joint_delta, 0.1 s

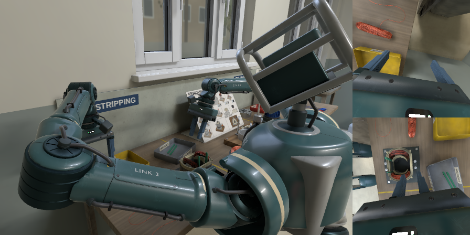R joints 117 41 -98 110 -61 72 -33, 410 -72 169, 3 37 -93, 99 14 9, 28. L joints 133 58 -118 94 112 -98 32, 449 342 189, 0 0 -100, 0 100 0, 110. Torso joints 259. Base. Camera -125 542 521, 69 -65 -32, -69 -73 0

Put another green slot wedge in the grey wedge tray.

R448618532626529373550500 L500500500500499500500500
